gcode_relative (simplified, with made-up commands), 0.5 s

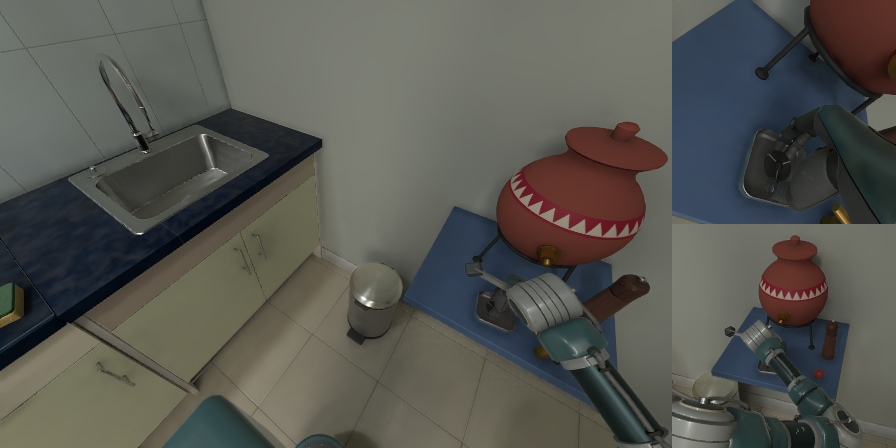R 565 -97 31, 0 1 -100, 100 -8 0, 29, tips 15 24 124, 25 67 126, 6 67 125, -10 43 56, -22 41 51. Base. Camera 120 43 597, 58 40 -71, 57 -82 0

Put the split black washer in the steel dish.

G91 G1 X0.0 Y1.2 Z-12.8 A0.0 B0.0 C0.0 S13.9
